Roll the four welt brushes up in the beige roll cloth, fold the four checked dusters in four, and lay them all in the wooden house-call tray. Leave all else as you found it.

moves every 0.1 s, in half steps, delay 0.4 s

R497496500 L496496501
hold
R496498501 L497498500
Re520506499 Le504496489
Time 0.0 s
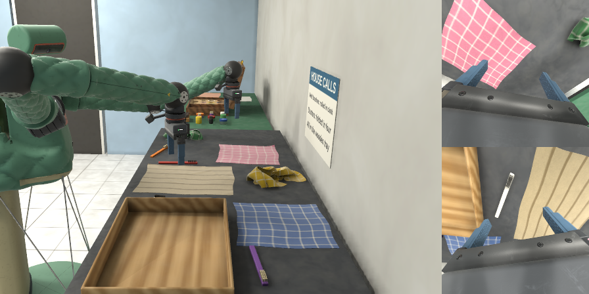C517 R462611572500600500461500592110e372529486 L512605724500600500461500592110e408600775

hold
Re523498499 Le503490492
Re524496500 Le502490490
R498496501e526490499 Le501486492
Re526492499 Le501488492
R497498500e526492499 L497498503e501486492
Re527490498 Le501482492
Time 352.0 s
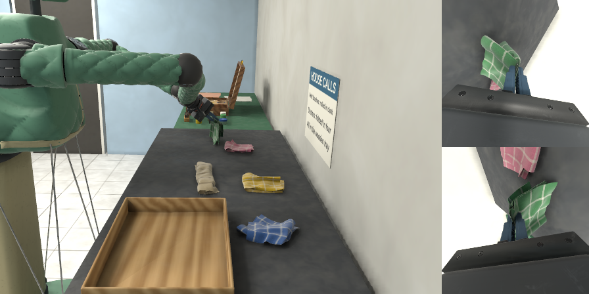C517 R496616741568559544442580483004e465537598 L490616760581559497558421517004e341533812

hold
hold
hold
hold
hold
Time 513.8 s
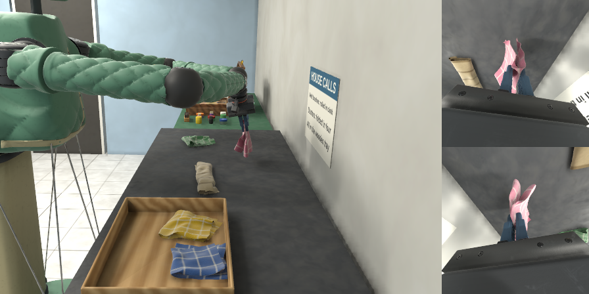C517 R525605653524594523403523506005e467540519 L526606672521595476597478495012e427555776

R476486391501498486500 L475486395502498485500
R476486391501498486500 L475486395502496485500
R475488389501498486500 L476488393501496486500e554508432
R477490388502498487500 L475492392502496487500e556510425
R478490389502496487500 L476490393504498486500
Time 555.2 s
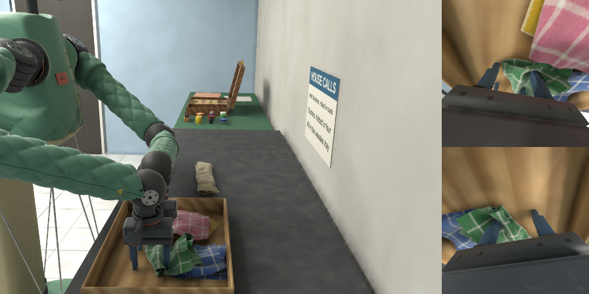C517 R458643461500599510400500497065e347538420 L458643480501593462600500503065e439606626

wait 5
R497496503 L496498501501500502500
R497490503 L496492501
R495486504500500500500 L496486501
R497482505500500500495 L495480504500500500496
R501484504500500500500 L497482503
R505492503 L500490503500500500495
R507496502500500500495 L503496500500500500496
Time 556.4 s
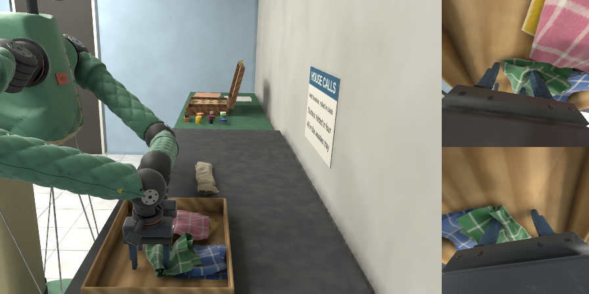C517 R458642461499599510400500497064e347538420 L457642480501593463600500503064e439606625

R508498503 L504496502500500500495
R508496503500500497495 L504496502500500500496
R508496503 L503496503499500498495
R507496502499500498495 L501494502499500498496
R508496503 L501494502500500500495
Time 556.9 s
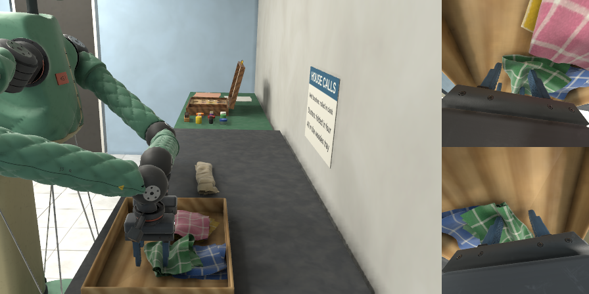C517 R460641461499599511400500497054e348538420 L458640480501593463600500503054e440605625

R508496503500500500495 L503494500500500500500
R508496503502500499500 L504496502500500500496
R507496502500500497495 L503496503
R507496502 L501496502
R504496502500500500495 L500496503500500497500
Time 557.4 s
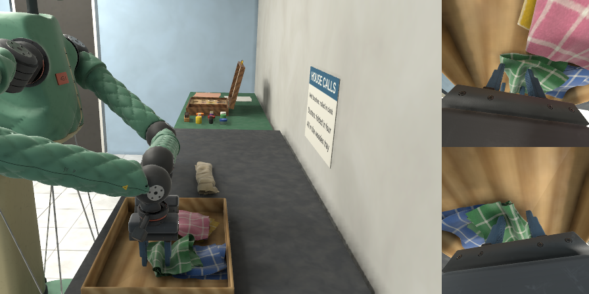C517 R462641461500599510400501497039e349539421 L459640480501593463600500503044e440604625

hold
R498496501500500500495
hold
R497496503499500498495
hold
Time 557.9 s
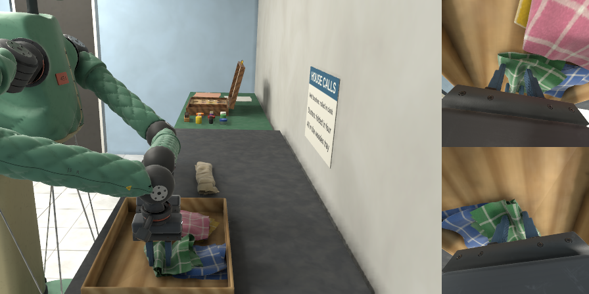C517 R464641461501599511400501497029e350540421 L460640480502593463600499503040e440604625

R497496503500500500496
hold
L498496501
hold
R500498503499500498500 L497498503499500498500
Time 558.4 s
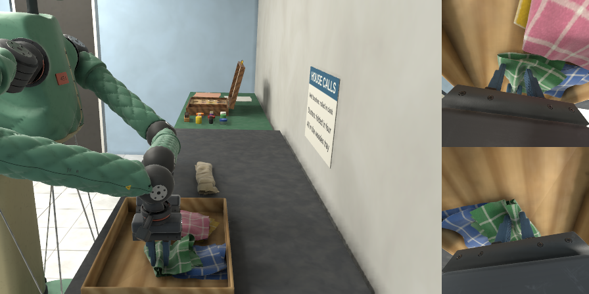C517 R464641462501599511400502497016e350539421 L460640480502593463600499503040e440604625

R501500504499500496500 L497502505499500496500
R502500506500500494500 L497504505500500494500
R502500506 L497506505
R501504504500500497500 L495506504500500497500
R500508503 L497508503
R497508503 L498508501
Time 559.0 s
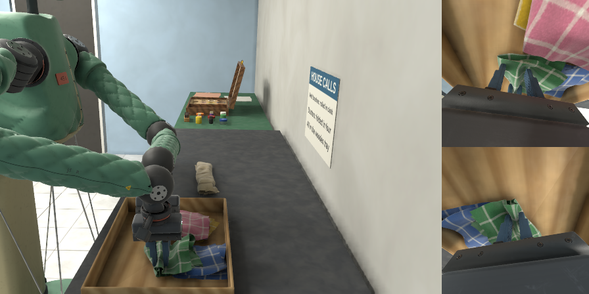C517 R464641462503599511400504497016e350539421 L460641480504593463600497503040e440604626

R496508501500500500505 L498508501
R496504501
R493500501500500500510
R491500502 L498504501
R493500501500500500504
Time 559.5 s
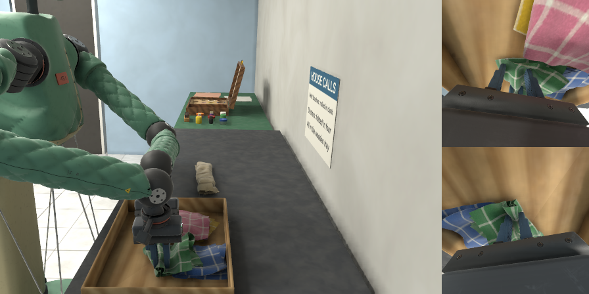C517 R465643462505599511400505497016e350540421 L460643481505593463600496503040e440605626

R491500502
R491500502500500500505
R491500502
R491500502498500501505 L498504501500500497505
R491498502
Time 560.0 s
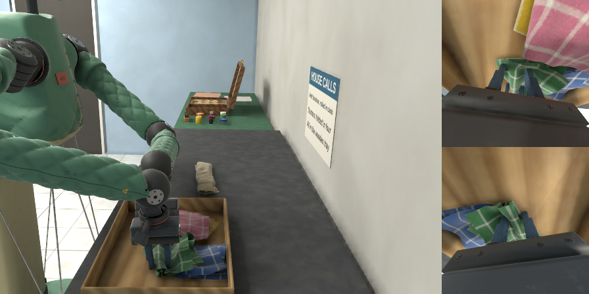C517 R464644462505599511400506497030e349539421 L460643481505593463600496503040e440605626

R493498504501500502504 L497504503
R493498504501500502500 L494504502500500500500
R493498504501500502505 L494504502500500500503
R491498502
R491498502498500501505 L494502502502500499503
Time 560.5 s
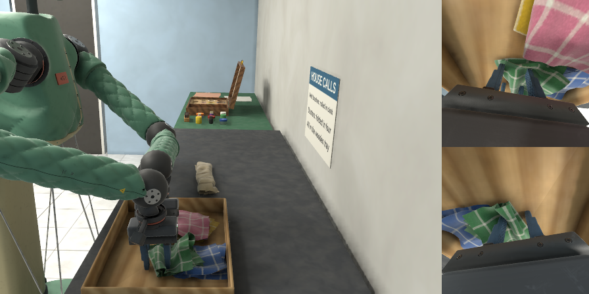C517 R462644462505599511400505497044e348539421 L460643481505593463600495503044e440605626

R490498504
R491498502500500500505 L493502501499500498503
R491498502501500502500
L494502502
R494498502 L496502501502500499500
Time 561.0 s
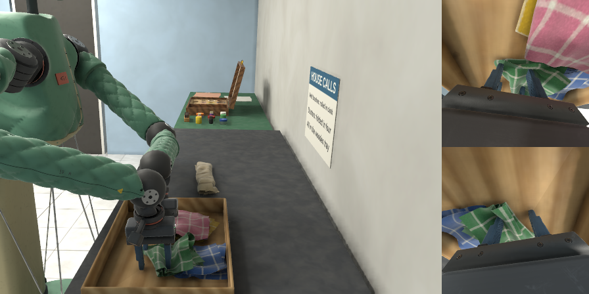C517 R460644462504599510400505497054e347538420 L459643481505593463600496503049e440605626

hold
hold
hold
R498492501 L497498503
R498486501 L497492503
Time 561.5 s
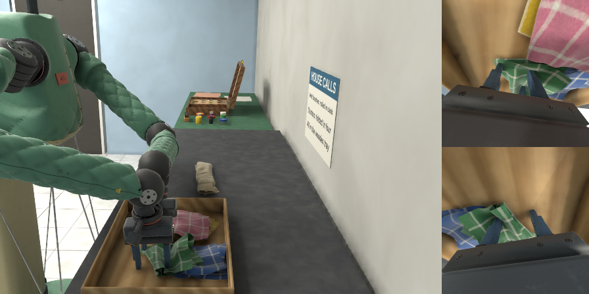C517 R459644462504599511400504497059e347538420 L458643481505593463600496503051e439606626

R498478501 L498482504
R497472503500500500495 L498474507
R495466504498500501500 L499466511500500500500e509482495
R494464505498500504500 L499462517
R494466502500500506496 L501460523500500503500
R493474501501500507500 L501462526500500503505
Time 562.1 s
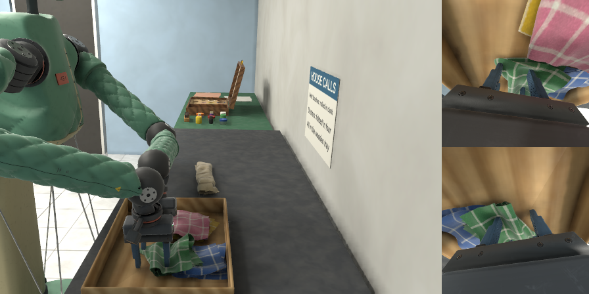C517 R459641462504599511400504497059e346536420 L458641481505593463600495503052e440605627

R494484502498496507495 L502464530500500503500
R494494505495492510500 L497468530500500503504
R495498507492486509495 L496472532500500503500
R495500507489480509500 L498472534500500503500
R495500507488478510495 L499472535500500503500
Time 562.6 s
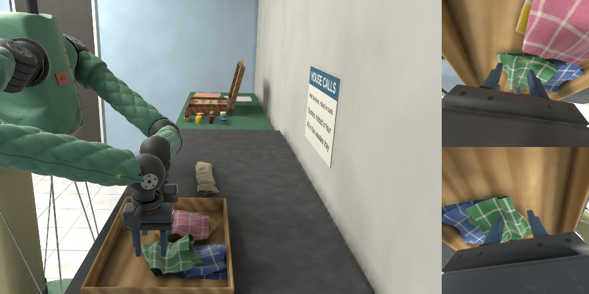C517 R458634462499599511400500497045e345535420 L459632486504593463600497503052e444602631

R495500507488478510500 L498476531500500503504
R495500507491480508495 L497484527
R495498504494486505500 L497488518500500503500
R497498503497492503495
hold
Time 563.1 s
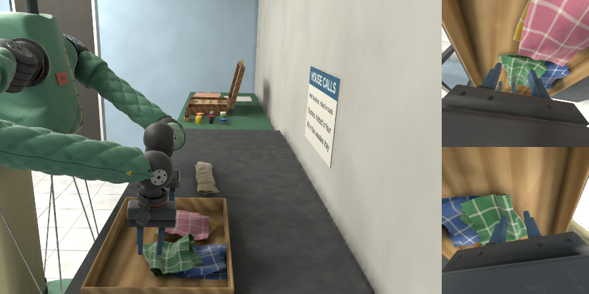C517 R458634463490599502402490482035e351540421 L459625494502593463600499503056e446603638

R497498503497500500495 L497496503
L497496503
R498496504500500500495
hold
R498496501500500500495
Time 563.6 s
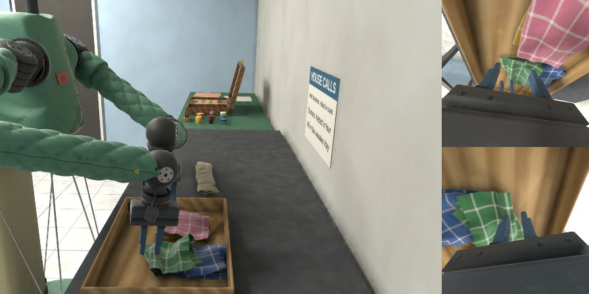C517 R457635464486599497405486474020e353541421 L459624497500593463600501503060e447603640

hold
R498496501500500500497
hold
R497498503500500500497
R489504502
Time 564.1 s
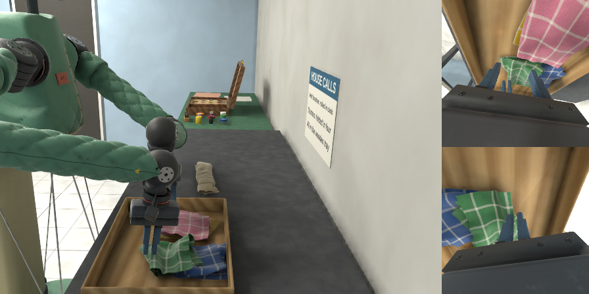C517 R457635464486599496405486474010e353541421 L459624497500593463600501503060e447603640

R477510501
R474516501
R477518501
R487516503
R498514504
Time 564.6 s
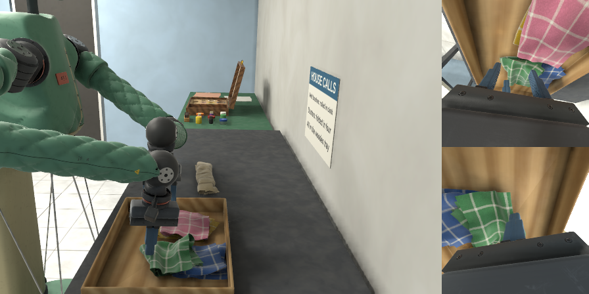C517 R456636464486599496405486474000e352540421 L459624497500593463600501503060e447603640

R504512505
R507508505
R510504505
R511500504
R512498505
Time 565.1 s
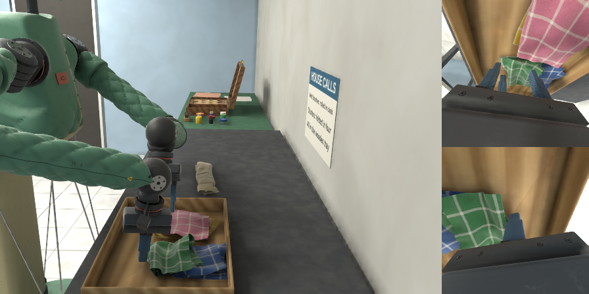C517 R453641464486599497405486474000e352541421 L459624497500593463600501503060e447603640

R512498505
R511498506
R507498505
R504502505
R500504503
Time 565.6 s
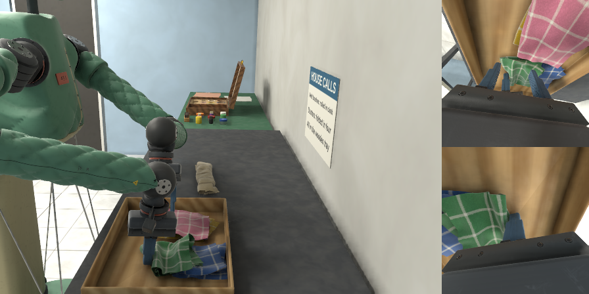C517 R456642465486599497405486474000e354543421 L459624497500593463600501503060e447603640

R498506501
R498506501
hold
hold
hold
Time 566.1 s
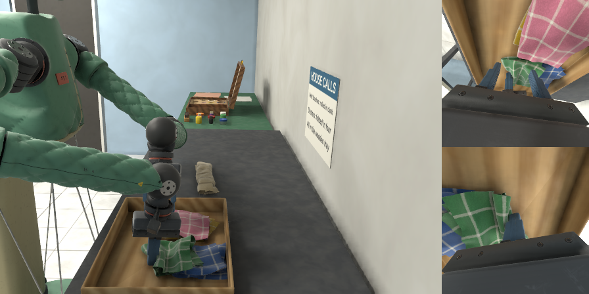C517 R458644465486599496405486474000e356544422 L459624497500593463600501503060e447603640

R491502502
R486502502
R482502500
R482502500
R482502500
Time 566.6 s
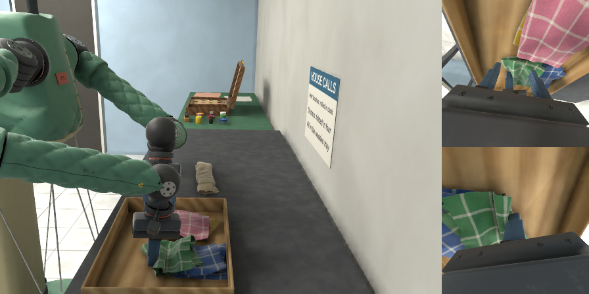C517 R458644465486599496405486474000e356544422 L459624497500593463600501503060e447603640

R480502501
R480502501
R482502500
R482502500
R482502500
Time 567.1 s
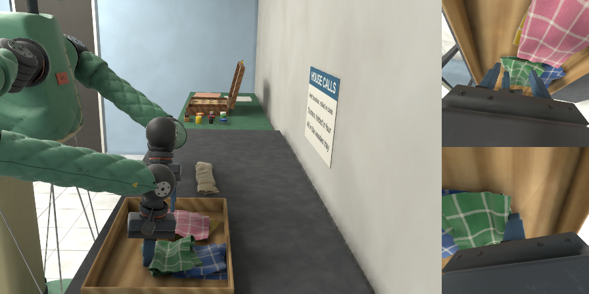C517 R454644465487599496405486474000e353542421 L459624497500593463600501503060e447603640

R480502501
R480502501
R480502501
R483502502
R487502501
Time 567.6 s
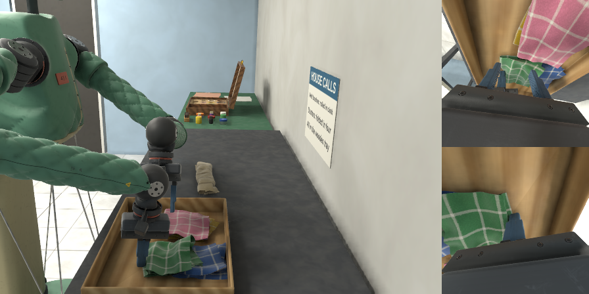C517 R451644465487599496405486474000e350540421 L459624497500593463600501503060e447603640

hold
hold
hold
R496496501
R496492501
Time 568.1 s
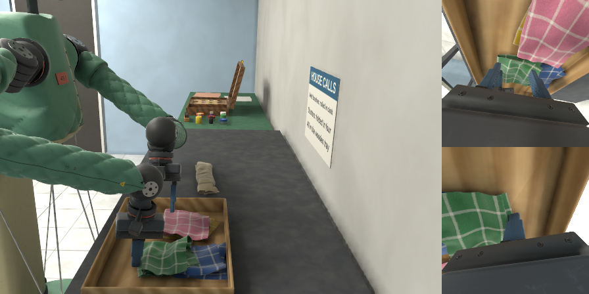C517 R448644465486599496405486474000e348539421 L459624497500593463600501503060e447603640

R497484503
R498476504500500500514
R500470503500502497508
R506466500500504497513
R510462496502506496500
R515460495502510493514
R517460496503510492500
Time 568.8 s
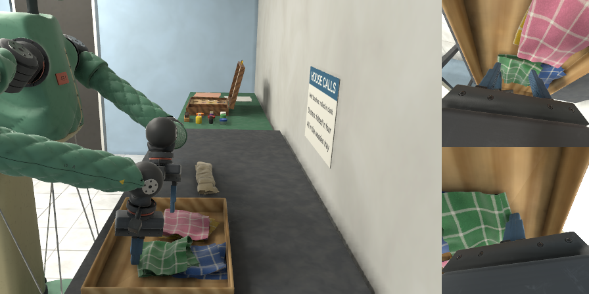C517 R448641465486599497405486474008e347538420 L459624497500593463600501503060e447603640

R520462499503510492507
R521464500503510492500
R523464502505510493506
R525468502505510493500
R527470503505510493507
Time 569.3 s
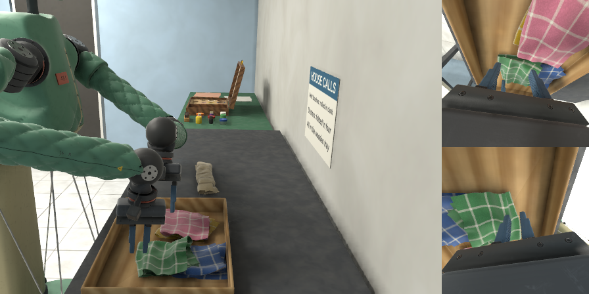C517 R452632463492600499402492480027e345535420 L459624497500593463600501503060e447603640

R521474503505508493500
R515480502503506495500
R507488502
hold
hold
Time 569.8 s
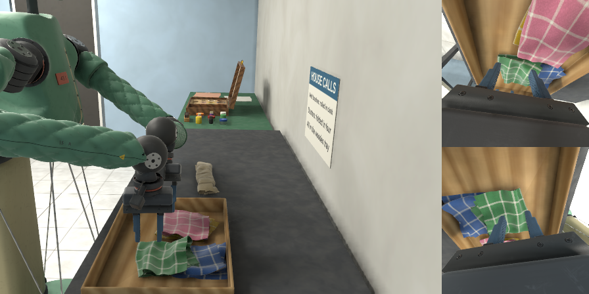C517 R458624464498600504401498489040e345534420 L459624497500593463600501503060e447603640

hold
R507498499503502500495 L506498492500500500495
R516502497 L514498480
R523506496504504499495 L521500469
R526508496504506499500 L524502463500500497495
R526510493504506499495 L527504461
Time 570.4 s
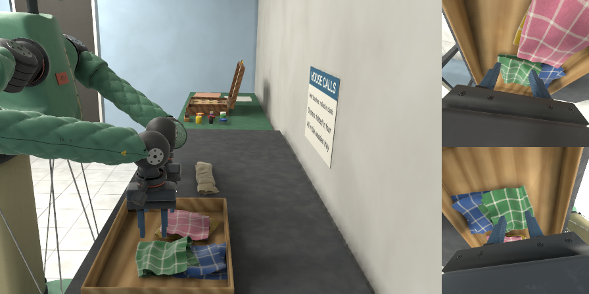C517 R461623463500600506400500492035e345534420 L459624496500593463600501503060e447603639

R524512495503504500500 L527502461499502498495
R523514496503504500495 L525504465
R520516499503502500500 L521508469499500498495
R516522497 L517516474
R511528498e527516503 L514524477499500498495
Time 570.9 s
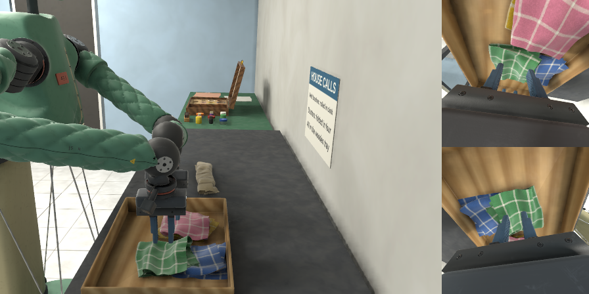C517 R468626461500600510400500496025e350538421 L466625486501593463600500502045e446598630

R509532498 L512532484
R507530499 L509534489500500500495
R503528500 L505530496
R501524502 L503526500500498500495
R500520503 L501522504
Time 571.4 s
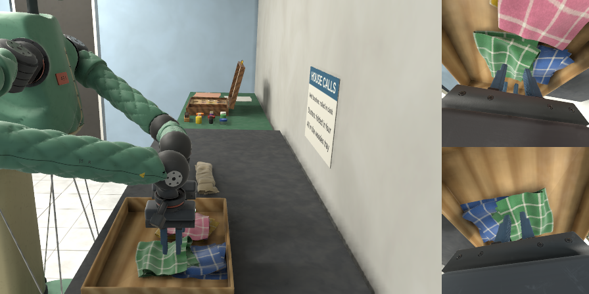C517 R472633460500599511400500497020e355541421 L471631479501593463600500502035e443597623

R500518503 L501520504499500498495e494498487
R501512502 L501516504
R501508502500500500504 L500508506
R501502502 L500502506
R500498500 L501498507
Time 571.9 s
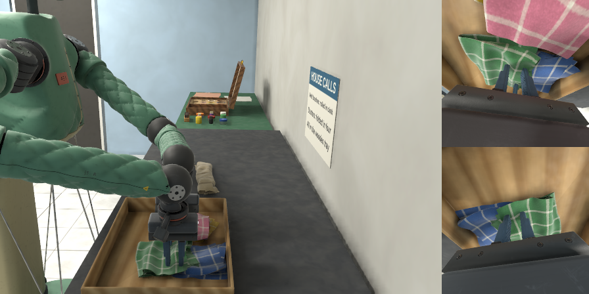C517 R473641460500599511400500497020e357544422 L472639478501593463600500503020e442599622

R502498499499500498497 L501496510
R502498499 L499496511500500500503
R502498499 L499498511
R500498500500500500505 L501498510500500500504
R500498500 L501496510
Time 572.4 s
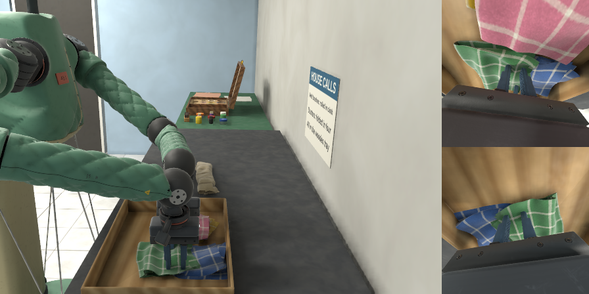C517 R474642460500599511400500497024e358544422 L473641480501593462600500503020e442600624

L499496508
hold
hold
hold
hold
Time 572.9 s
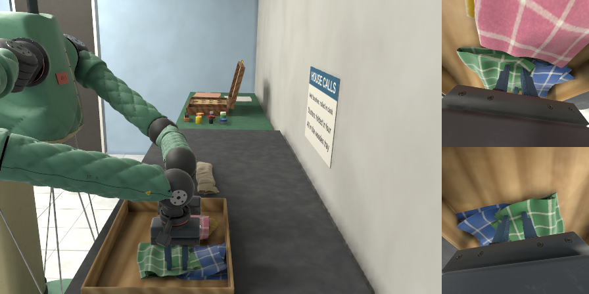C517 R475642459500599511400501497026e359545422 L474641482501593462600500503024e442600626

hold
R498494501 L497492503
R498490501 L497490503
R498484501 L498486504
R497480503500500500504 L498480504500500500505
R494470505 L495470507
R490460506 L491462508500500500504
R487448509 L488452513
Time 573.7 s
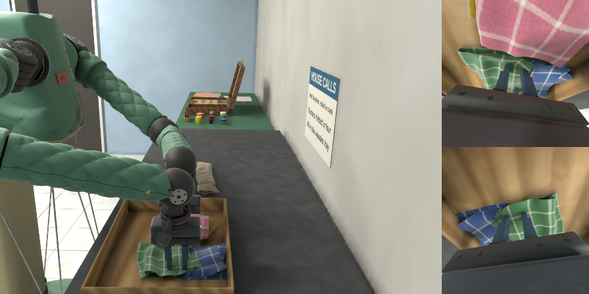C517 R475641459500599511400501496026e358544422 L474640482501593462600500503024e443600626

R482444513 L485448516
R483450514 L486452515
R485460510 L489460512
R491478505 L492476507
R497490503 L495492504
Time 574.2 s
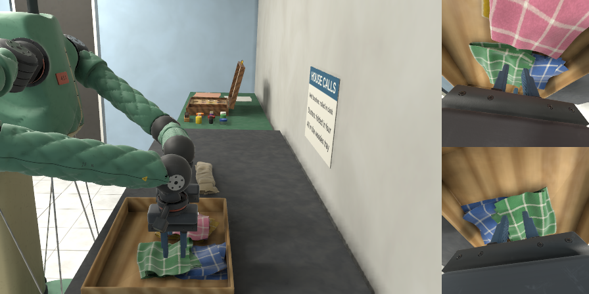C517 R472631461500599511400501496030e354541421 L472630484501593462600500503028e445598628

L497498503500500500505
hold
hold
L497496503500500500497
R497496503
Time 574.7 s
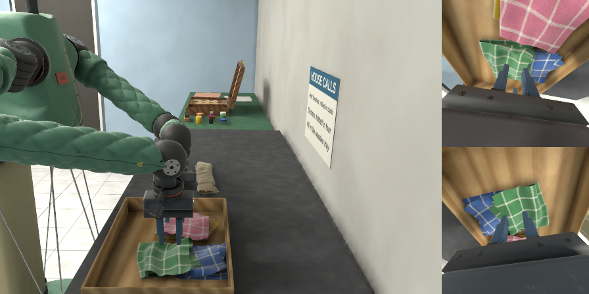C517 R471626462500599511400501497030e353539421 L470625485501593463600500503028e446597629

hold
hold
R500490521500500500505 L498490523500500500505
R503484543500500500510 L500484545502500499510
R505478564 L504478568
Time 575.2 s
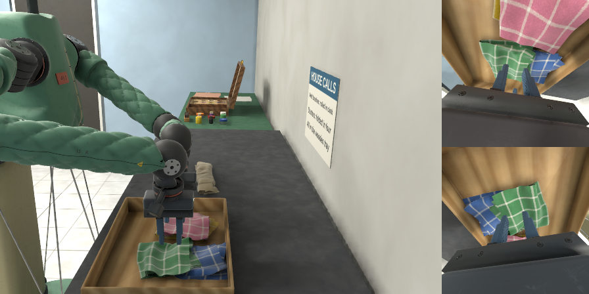C517 R470626462500599511400501497030e352539421 L470625486501593463600500503030e446597629

R506476574501500502505 L504476578501498502512e520502554
R505472585 L505474591503498500500
R506472590501498502505 L505474597503500500505
R507472597e552524511 L504472605503500500500
R508476604503498500505e560522514 L505474610504498502505
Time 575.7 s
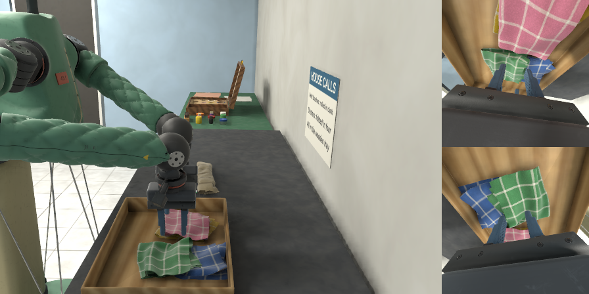C517 R472623473500599511400500496045e357541422 L471622498502593463600500504045e450598640

R510478603 L505476610
R508480604503500500505 L506480611504498502505
R507484600 L507484608
R508488594500498500503 L507488603503498500503
R509494590502498499500 L506496595
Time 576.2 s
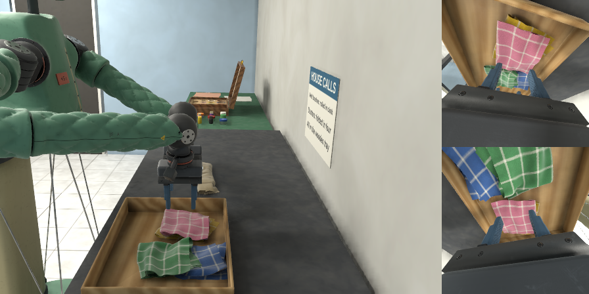C517 R474617498499599513400500495055e369546424 L473616524502594466600500505055e454600664

R508498588503498500503 L508498594503500500504
R508500591 L506500595504500502500
R509500593503498500504 L507500597504498502503
R511502591e572530540 L507504597503498500500
R510504594502498499503e576528545 L509504598503498500503
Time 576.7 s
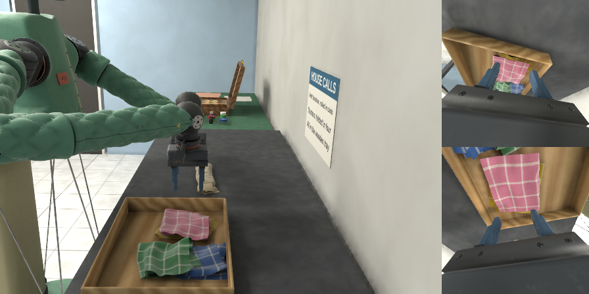C517 R477615522499599514400500495066e384554430 L475614551502595468600499506067e453602687

R510504594 L509504598
R509506590501500502503 L508506594503500500503
R510506587503498500500 L508508591
R510508587502498499503 L509508590503498500504
R510508584 L510508587503498500500
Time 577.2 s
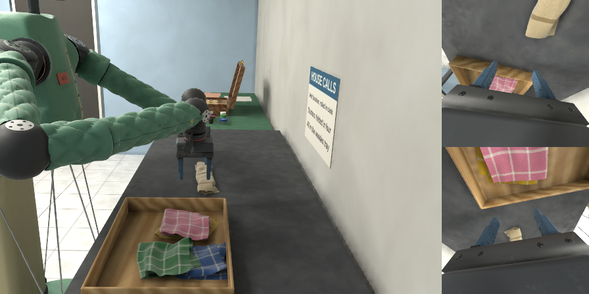C517 R480617546499599515400500493073e402561440 L478616576502595470600500507073e449602709

R510510581500500500504 L508508586503498500503
R507510576501498502500 L506510580
R506510574503498500503e552522553 L506510577501500502503
R508510567 L505510570
R507510563 L505512564
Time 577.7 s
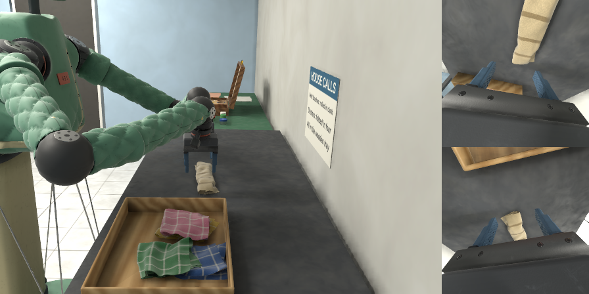C517 R484619568498599516400500492083e417569453 L481618599503596472600500508083e442601729

R505514557 L503516558502498499500
R503518556 L503520558
R503524553 L502524557
R504528550500498500500 L503528553498500501504
R502530546 L502528548
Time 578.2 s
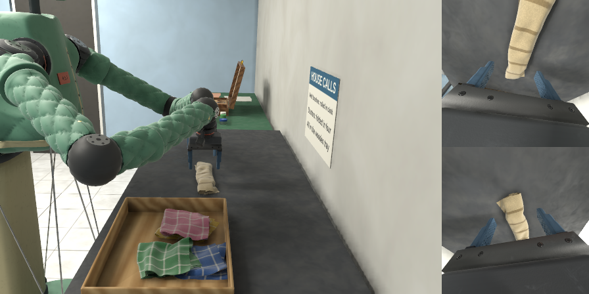C517 R486623585498598517400499491086e428574464 L483622616503596473600500509086e433600744

R503528540499500498505 L501526541
R501522531 L501522531
R500514521502500499497 L500516521
R498506510 L499506511
hold
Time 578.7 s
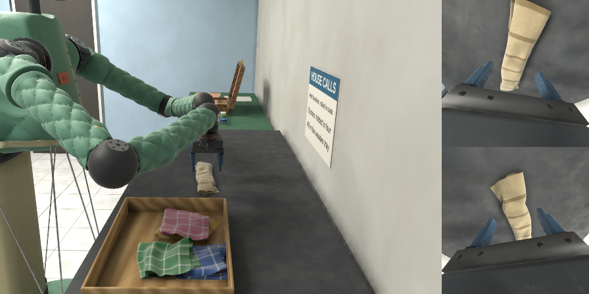C517 R487631598498599517400499491091e434580475 L484630630502596472600500509090e425600755

L499498498502500499503
hold
R500498500
L497496500500498500495
hold
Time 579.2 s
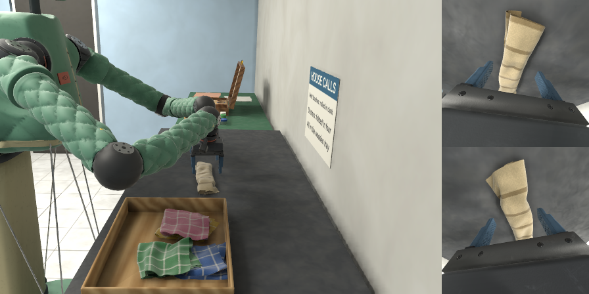C517 R487633601498598517400500491088e435582477 L484632633503596473600500509090e423600757

R497496500
hold
hold
hold
hold
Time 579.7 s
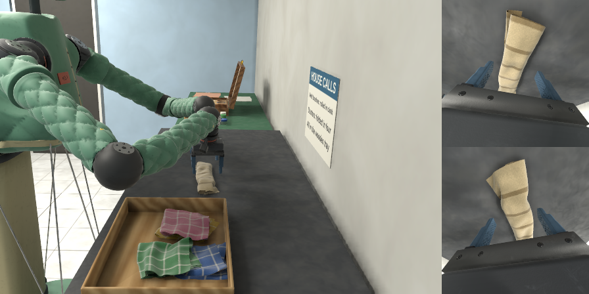C517 R487633601498598517400500491088e435582477 L484632633503596473599500510088e423600757

hold
R499498498 L497498497
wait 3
R496510498500498500500 L497512500500500500503
R494522500500498500503 L497526500
R494532500500498500500 L496536501
R496532501500498500495 L496534501497500500494
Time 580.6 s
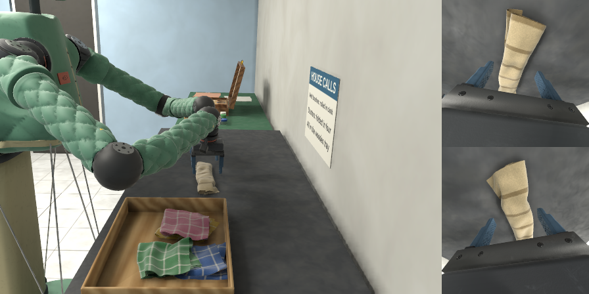C517 R488633600498598517400500491088e435582477 L484632632503596473599500510088e423600757

R494528500e501508507 L496530501
R496520501 L497522500
R499516498 L497516500
R497516500 L497516500
R499510498 L500512500
